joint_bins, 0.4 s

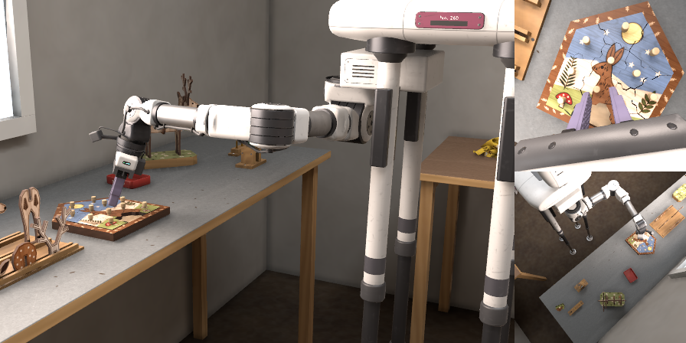R joints -86 97 90 101 99 76 -52, 715 345 911, 27 19 -94, 59 -81 0, 30. Torso joints 606. Base. Camera -262 1587 1385, 42 -87 -25, -90 -43 1

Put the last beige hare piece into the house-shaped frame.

119 137 117 180 123 135 98 70 128 128 128 128
